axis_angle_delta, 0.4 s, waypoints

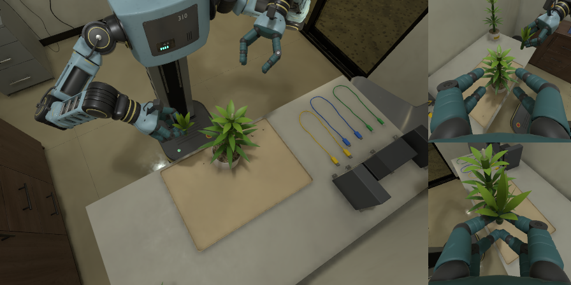R 460 -153 320, 37 65 -66, 87 -50 0, 7, tips 19 -11 129, 19 12 130, -19 5 130, -19 -4 130. L 429 117 425, 45 -68 -58, -83 -56 0, 50, tips 19 33 131, 19 -33 131, -19 -33 131, -19 32 131. Base. Camera 777 -221 908, -36 22 -91, 50 87 1

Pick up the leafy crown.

right position: 2.7 9.7 8.4; rotation: 0.12 -0.15 -0.98 2.6; gripper: 0.0; thumb: 0.0 3.1 -2.1; index: 0.0 -4.5 -3.9; middle: 0.0 -4.1 -4.0; ring: 0.0 4.1 -4.0
left position: 0.0 0.1 0.0; rotation: -0.81 0.49 -0.33 0.2; gripper: 5.0; index: 0.0 0.0 0.1; middle: 0.0 0.0 0.0; ring: 0.0 0.0 0.0
base: 0.0 0.0 0.0
